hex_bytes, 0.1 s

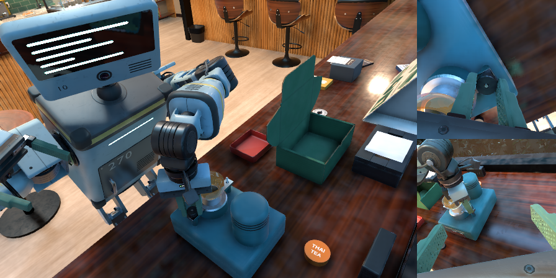R -347 328 365, 89 42 -15, -19 7 -98, 110. L -102 516 417, 0 100 -1, -100 0 -6, 26. Base. Camera 650, -7 60 80, 99 12 0

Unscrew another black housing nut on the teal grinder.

8008008008008008000007F48047FD7FD8009F9ACF800800800
